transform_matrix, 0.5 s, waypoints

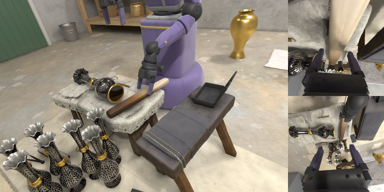R 432 30 589, 0 0 -100, 0 100 0, 68. L 407 97 296, 41 -10 -91, 22 98 -1, 62. Camera 880 514 699, -61 -55 -57, -59 80 -13
right matrix: -1.000 0.000 -0.001 0.432 0.000 1.000 -0.002 0.030 0.001 -0.002 -1.000 0.589; gripper: 0.068
left matrix: -0.884 0.216 0.413 0.407 0.194 0.976 -0.096 0.097 -0.425 -0.005 -0.905 0.296; gripper: 0.062

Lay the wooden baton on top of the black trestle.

right matrix: -1.000 0.000 0.000 0.432 0.000 1.000 -0.001 0.030 0.000 -0.001 -1.000 0.589
left matrix: -0.885 0.215 0.414 0.406 0.193 0.977 -0.096 0.097 -0.424 -0.005 -0.905 0.276
